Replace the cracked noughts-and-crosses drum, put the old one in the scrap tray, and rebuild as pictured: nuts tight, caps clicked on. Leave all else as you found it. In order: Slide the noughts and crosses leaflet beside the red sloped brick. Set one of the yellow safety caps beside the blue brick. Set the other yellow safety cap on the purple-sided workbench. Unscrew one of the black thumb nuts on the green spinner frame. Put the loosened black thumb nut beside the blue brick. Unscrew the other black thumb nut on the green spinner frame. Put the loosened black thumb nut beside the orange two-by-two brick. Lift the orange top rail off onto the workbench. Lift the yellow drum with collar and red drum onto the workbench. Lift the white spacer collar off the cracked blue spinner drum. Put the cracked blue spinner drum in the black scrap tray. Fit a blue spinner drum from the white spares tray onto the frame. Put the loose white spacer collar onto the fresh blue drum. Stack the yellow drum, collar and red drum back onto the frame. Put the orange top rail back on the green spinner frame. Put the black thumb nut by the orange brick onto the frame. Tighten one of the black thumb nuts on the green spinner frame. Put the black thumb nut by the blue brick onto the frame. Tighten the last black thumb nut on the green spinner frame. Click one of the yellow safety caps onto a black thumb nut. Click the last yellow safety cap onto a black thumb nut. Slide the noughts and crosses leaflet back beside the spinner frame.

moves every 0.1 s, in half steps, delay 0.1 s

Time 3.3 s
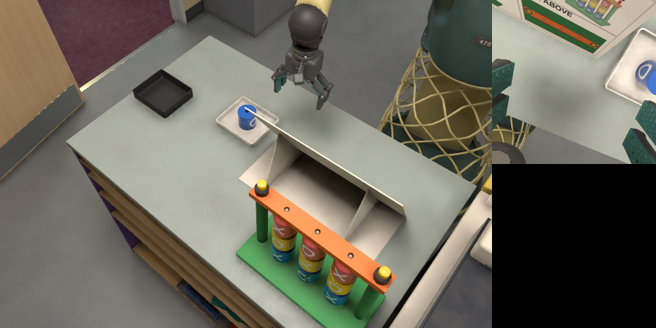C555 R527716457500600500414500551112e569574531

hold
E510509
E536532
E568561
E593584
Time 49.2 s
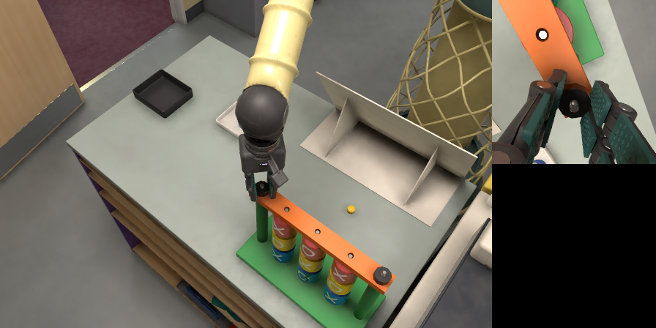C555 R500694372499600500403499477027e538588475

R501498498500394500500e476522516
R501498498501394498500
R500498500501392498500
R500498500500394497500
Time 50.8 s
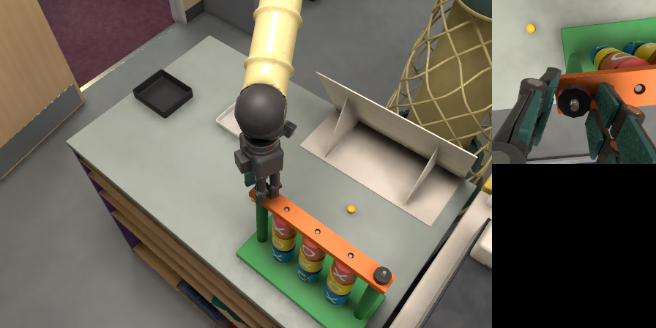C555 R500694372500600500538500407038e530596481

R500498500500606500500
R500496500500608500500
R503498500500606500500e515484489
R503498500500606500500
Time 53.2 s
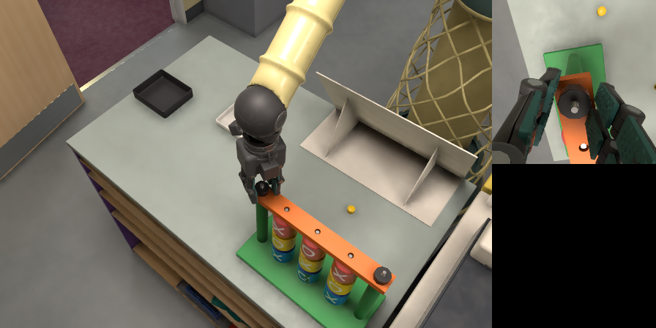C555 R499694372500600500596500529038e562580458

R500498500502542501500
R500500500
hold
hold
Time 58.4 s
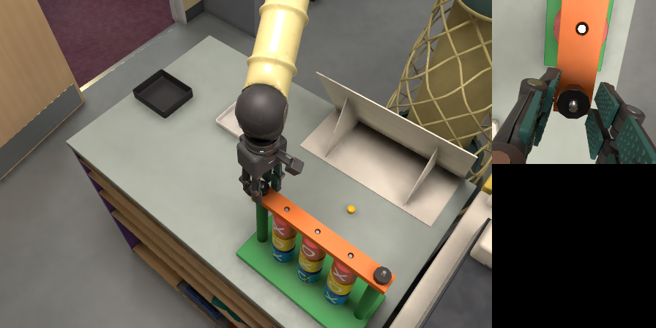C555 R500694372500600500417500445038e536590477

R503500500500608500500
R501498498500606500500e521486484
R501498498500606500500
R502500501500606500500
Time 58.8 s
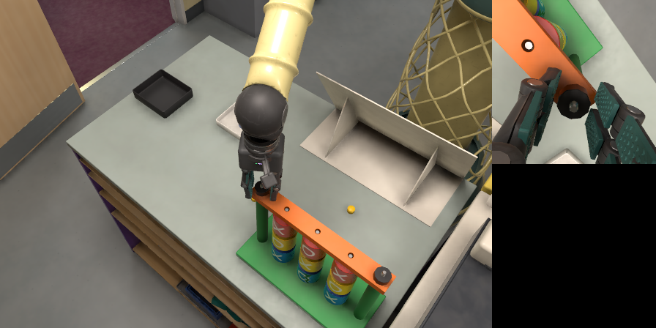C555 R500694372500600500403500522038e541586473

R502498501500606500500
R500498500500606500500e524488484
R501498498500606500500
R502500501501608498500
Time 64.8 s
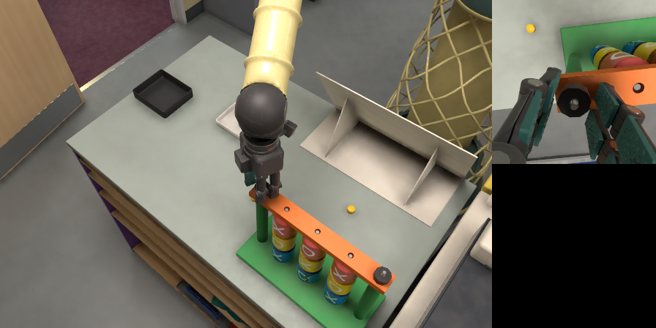C555 R500694372500600500537500407038e530596481

R502498501500606500500
R501498498500608500500e515484489
R501498498500606500500
R501498498500606500500
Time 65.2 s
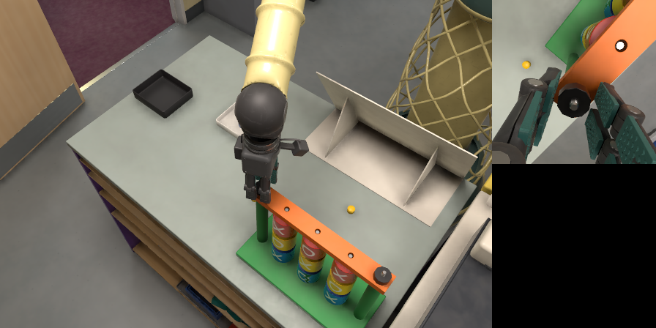C555 R500694372500600500462500407038e533593479

R503498500500608500500e518482484
R502498501500606500500
R502500501500606500500
R501498498500606500500e521484484
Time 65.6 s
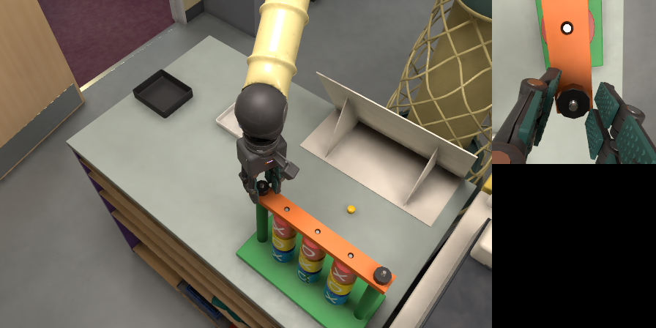C555 R500694372500600500407500463038e537589476

R500498500500606500500
R502498501500606500500
R502500501500608500500
R503498500501608498500e525488482
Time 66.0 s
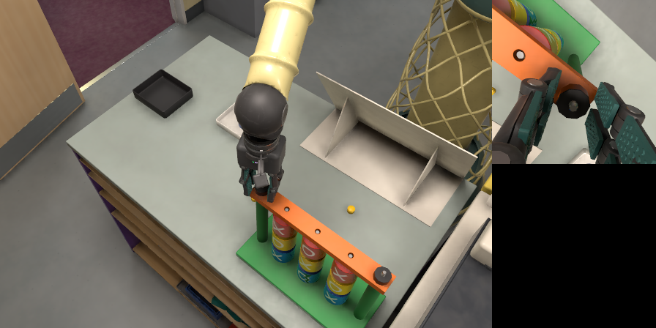C555 R500694372500600500409500541038e542585473

R501498498501606498500
R501498498502606501500
R500500500502606501500
R503500500500606500500e528490482
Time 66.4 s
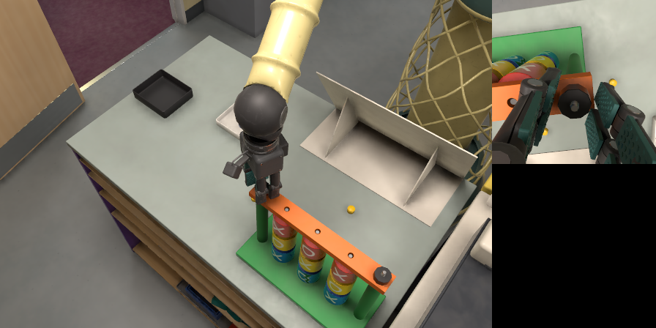C555 R500694372500600500467500594038e548582468

R502500501500606500500
R502498501500608500500
R500498500500608500500
R501498498502606501500e529496480
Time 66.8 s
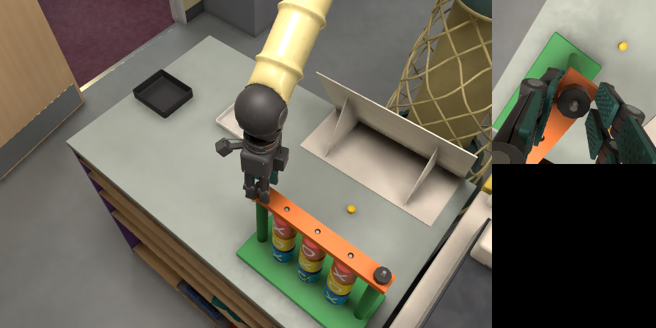C555 R500694372500600500545500589038e554580463

R501498498502606501500
R500500500500604500500
R502500501500590500500
R502498501500572500500
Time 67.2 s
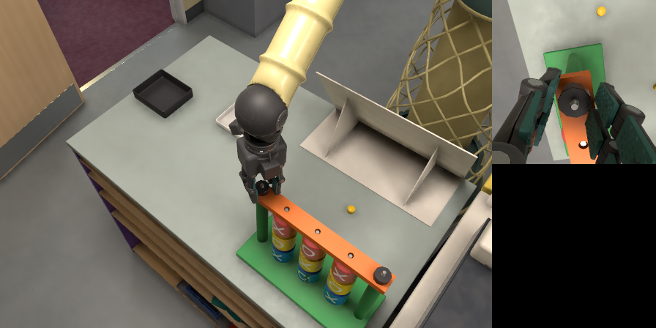C555 R500693372500600500595500530038e561580458

R501498498499540502500
R500500500502514501500
hold
hold
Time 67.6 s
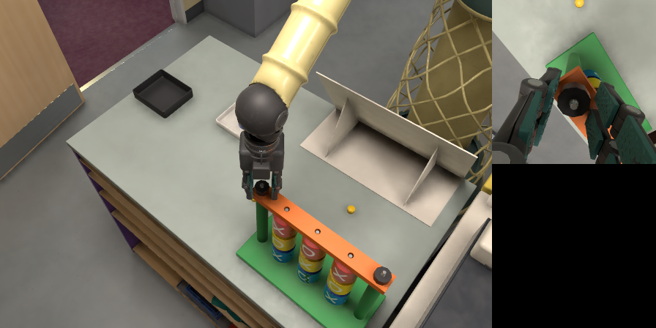C555 R500693372500600500600500496038e565580456

hold
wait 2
R502500501
hold
hold
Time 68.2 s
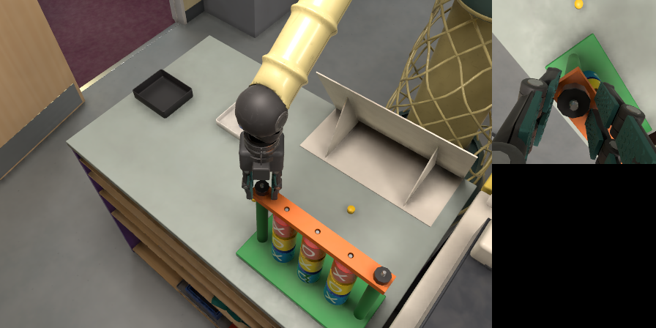C555 R500694372500600501600500496038e565580456

hold
R503498500499500502462
hold
hold
hold
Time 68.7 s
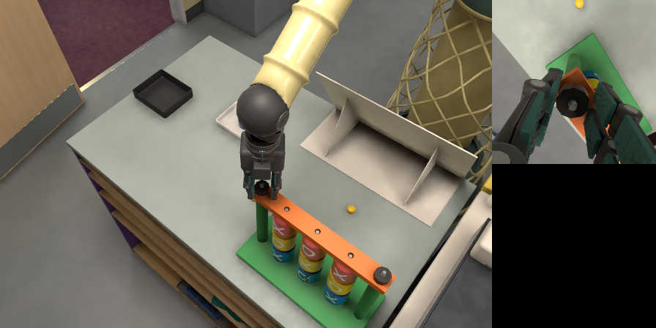C555 R500693372499600500600501496027e565579456

hold
hold
R503498500501484498500
R503498500501456498500
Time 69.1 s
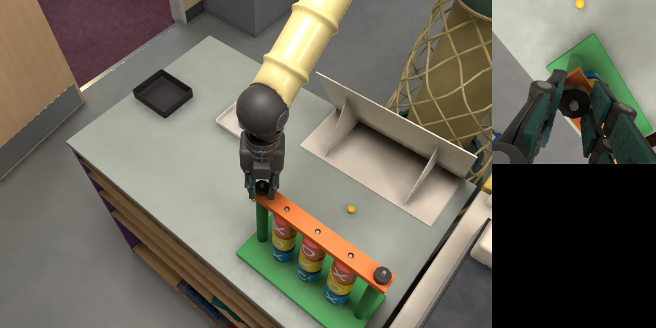C555 R500694372499600500600501497026e565579456

R503498500498428499500
R503498500498408499500
R503498500501396498500e460504526
R501498498501394498500
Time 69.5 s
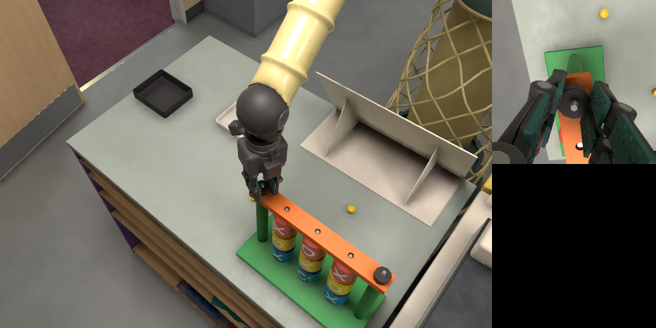C555 R500694372499600500586501552026e561579459

R501498498500392497500
R501498498500392497500
R501498498500392500500
R501498498501394498500
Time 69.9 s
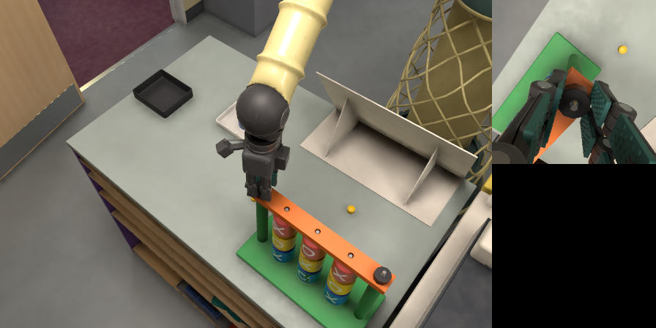C555 R500694372499600500521500598026e553580464

R501498498501394498500e463516526
R501498498501392498500
R500498500501392498500
R501498498500394500500
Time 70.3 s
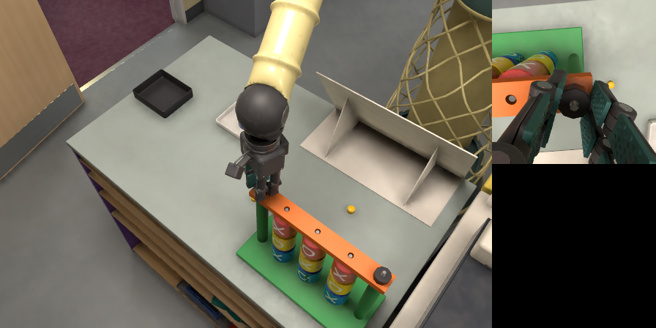C555 R500694372500600500444500583026e546582469

R501498498500394500500
R501498498500394500500e471520520
R501498498500392500500
R500498500500392500500
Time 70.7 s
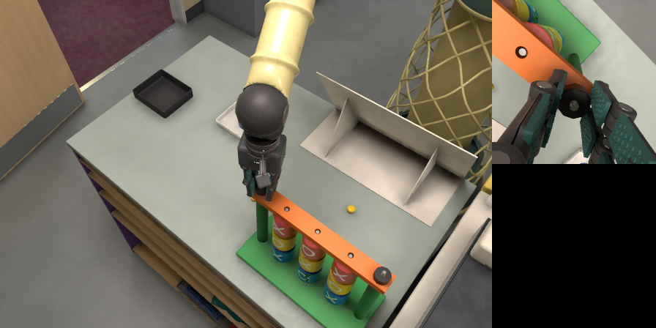C555 R500694372499600500402499517026e541586473

R501498498500394500500
R501498498500394500500
R501498498500394500500e476524516
R501498498500394500500
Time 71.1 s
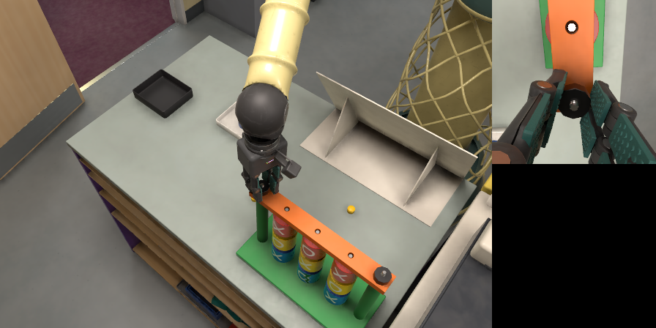C555 R500694372499600500419500441026e536589477

R500498500500394500500
R500496500500392500500
R503498500500392500500
R502498501500394500500e483520512
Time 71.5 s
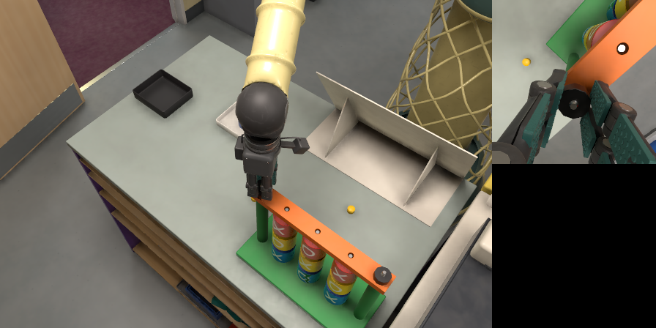C555 R500693372499600500487500401026e532593480

R500498500500402500500
R500498500501416498500
R503498500500442500500
R503498500500474500500
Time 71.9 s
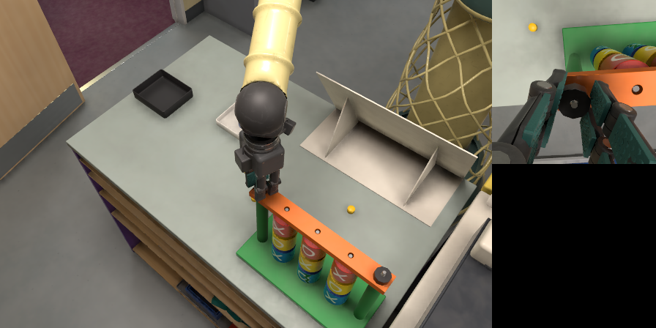C555 R500693372500600500552500415026e530597482

hold
hold
hold
R500486500
R502468501
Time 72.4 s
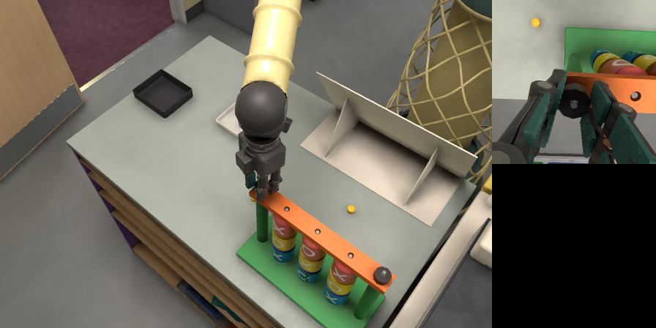C555 R500692372500600500557500418026e529597482

R503450503500502500500e498478512
R508444506500508500500e496472517
R523454516500520500500
R538472529500534500500
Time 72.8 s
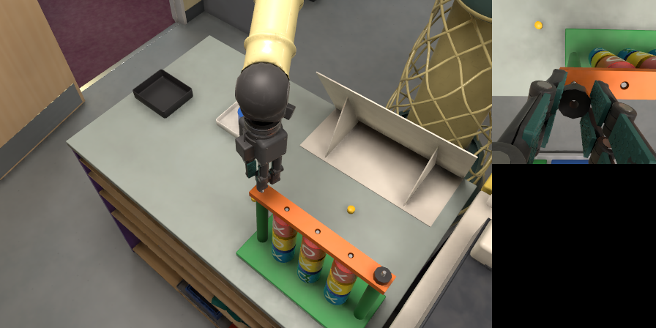C555 R501682373500600500553500416026e529593484

R546496538500548500500
R549524541501560498500
R555556543501574498500e516456506
R558580543501584498500e525458495
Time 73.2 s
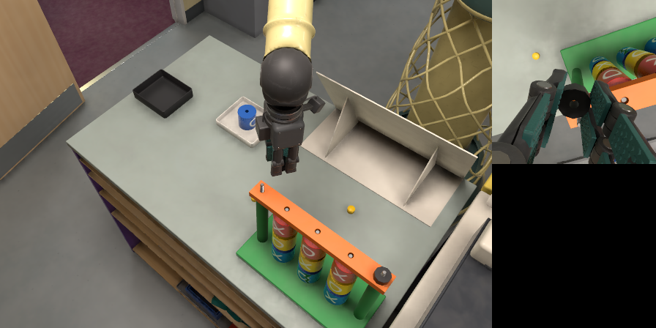C555 R511684381500600500517500401026e528583491

R558590546500590500500e521474487
R558598546500592500500
R555602546500594500500
R552604543500594500500
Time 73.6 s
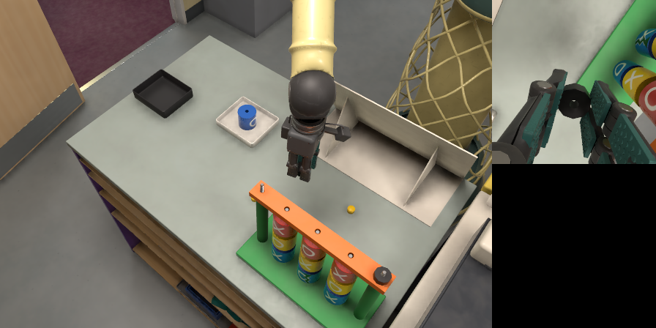C555 R524705391499600500451500413026e533576487

R554604542500592500500
R554602542500588500500
R549600541500584500500
R546598538500580500500
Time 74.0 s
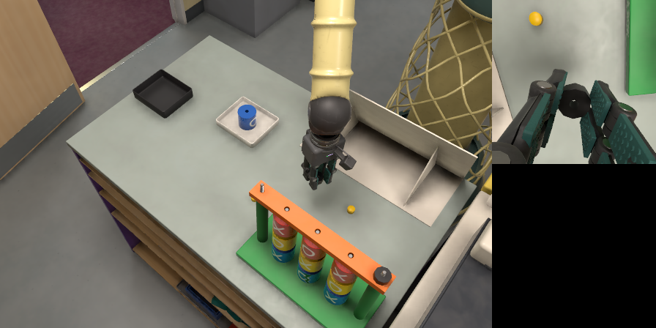C555 R535728400500600500407500464026e543576476

R541594532500570500500
R537590528500560500500e536544450
R522574518500538500500e519548464
R511560509500518500500
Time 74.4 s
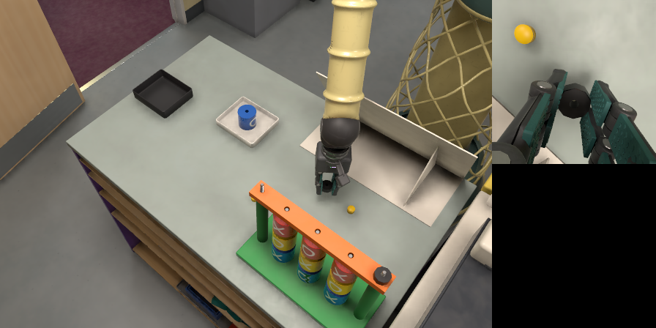C555 R544748406500600500401500512026e552584463

R503540503
R502526501500502500515
R502512501
hold
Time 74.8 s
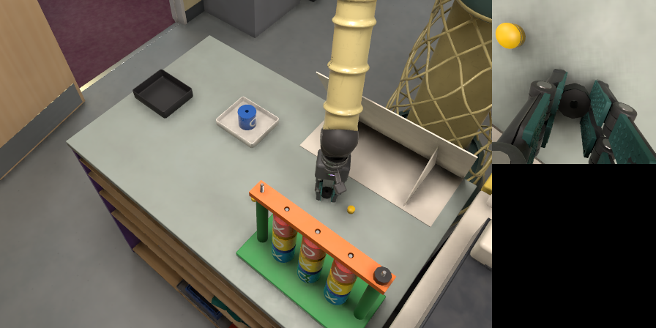C555 R544757407500600501401500517031e554591459

hold
hold
hold
R500482500
R500464497500502500500
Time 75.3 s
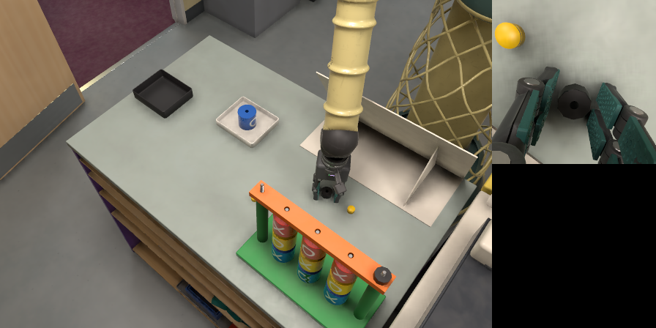C555 R544756407500600500401500517041e554592459

R502446488500512500500
R505434478500524500504
R507418454500546500500
R511410436500568500500
